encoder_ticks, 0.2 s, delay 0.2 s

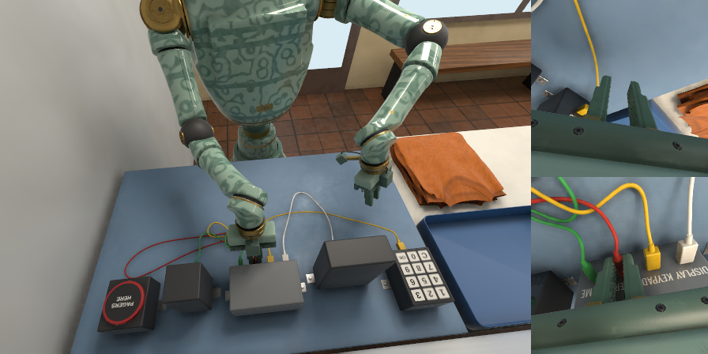R joints 46 1 -20 63 39 -105 62, 612 -171 49, 29 -6 -96, 21 98 1, 11. L joints 90 29 -112 85 91 -78 115, 554 200 85, 26 15 -95, -48 88 1, 23. Torso joints 402. Base. Camera 829 -195 709, -57 16 -80, 29 96 -2
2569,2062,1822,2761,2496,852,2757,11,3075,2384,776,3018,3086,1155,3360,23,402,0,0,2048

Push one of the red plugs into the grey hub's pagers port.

2569,2060,1825,2768,2498,843,2761,26,3074,2383,776,3017,3085,1155,3359,23,402,0,0,2048
